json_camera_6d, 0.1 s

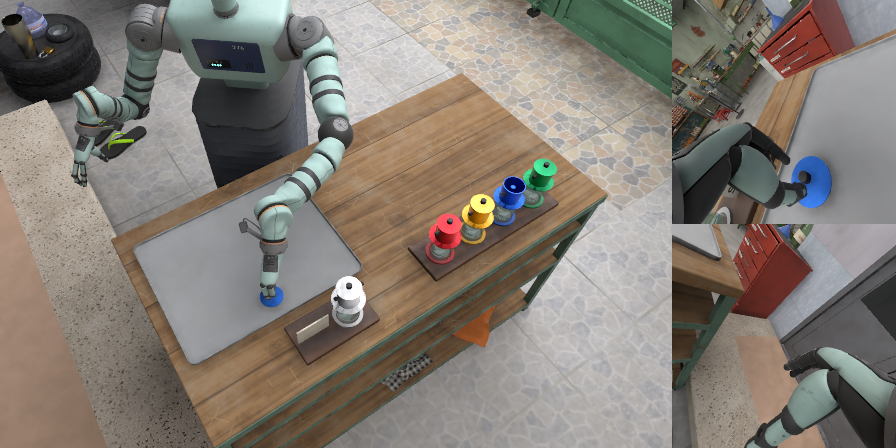R -699 -153 1523, 0 57 82, -44 74 -51, 81, tips 13 -10 103, 18 89 104, 3 90 105. L -160 158 1288, 0 57 82, 5 -82 57, 17, tips 13 -19 105, 13 -59 106, 6 -37 62. Base. Camera 1961, 0 -57 -82
{"right": {"position": [-0.699, -0.153, 1.523], "rotation": [0.900, 0.358, -0.247, -0.435, 0.741, -0.511], "gripper": 0.081, "thumb": [0.013, -0.010, 0.103], "index": [0.018, 0.089, 0.104], "middle": [0.003, 0.090, 0.105]}, "left": {"position": [-0.160, 0.158, 1.288], "rotation": [-0.999, -0.039, 0.023, 0.045, -0.822, 0.568], "gripper": 0.017, "thumb": [0.013, -0.019, 0.105], "index": [0.013, -0.059, 0.106], "middle": [0.006, -0.037, 0.062]}, "base": [0.000, 0.000, 0.000]}

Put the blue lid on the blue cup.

{"right": {"position": [-0.699, -0.153, 1.523], "rotation": [0.900, 0.359, -0.247, -0.435, 0.741, -0.511], "gripper": 0.081, "thumb": [0.013, -0.010, 0.103], "index": [0.018, 0.089, 0.104], "middle": [0.003, 0.090, 0.105]}, "left": {"position": [-0.160, 0.160, 1.289], "rotation": [-0.999, -0.039, 0.023, 0.045, -0.822, 0.568], "gripper": 0.011, "thumb": [0.013, -0.024, 0.105], "index": [0.013, -0.053, 0.106], "middle": [0.006, -0.036, 0.062]}, "base": [0.000, 0.000, 0.000]}
